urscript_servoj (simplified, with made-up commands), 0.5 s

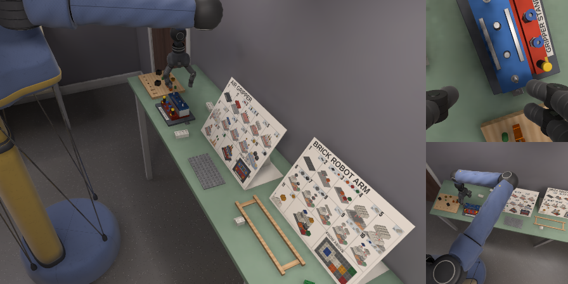R joints 87 38 -108 104 -72 -6 17, 709 -188 130, -2 0 -100, -76 65 2, 78, tips 0 -57 177, 15 43 178, -15 44 178. Torso joints 919. Base. Camera -207 -1364 1004, 54 54 -65, 73 -69 4
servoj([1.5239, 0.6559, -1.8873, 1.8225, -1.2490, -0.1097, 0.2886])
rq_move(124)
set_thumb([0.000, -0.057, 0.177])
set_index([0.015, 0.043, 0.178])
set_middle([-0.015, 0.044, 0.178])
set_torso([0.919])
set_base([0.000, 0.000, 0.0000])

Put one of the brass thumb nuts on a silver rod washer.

servoj([1.5312, 0.5432, -1.8931, 1.7286, -1.2388, -0.0786, 0.2962])
rq_move(186)
set_thumb([0.000, -0.036, 0.177])
set_index([0.015, 0.028, 0.178])
set_middle([-0.015, 0.026, 0.178])
set_torso([0.909])
set_base([0.000, 0.000, 0.0003])
